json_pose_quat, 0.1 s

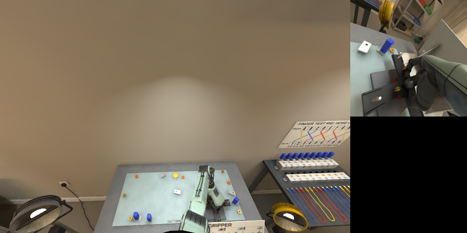R 467 -232 84, -10 10 -99, -71 -70 0, 8, tips 7 36 129, 39 73 131, 8 53 87, -13 49 78. Base. Camera 117 6 1068, 80 5 -60, 7 -100 0
{"arm": {"position": [0.467, -0.232, 0.084], "rotation": [0.027, -0.921, 0.383, 0.066], "gripper": 0.008, "thumb": [0.007, 0.036, 0.129], "index": [0.039, 0.073, 0.131], "middle": [0.008, 0.053, 0.087], "ring": [-0.013, 0.049, 0.078]}, "base": [0.000, 0.000, 0.000]}

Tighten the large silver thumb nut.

{"arm": {"gripper": 0.000, "thumb": [0.011, 0.042, 0.128], "index": [0.035, 0.067, 0.130], "middle": [0.008, 0.053, 0.088]}}
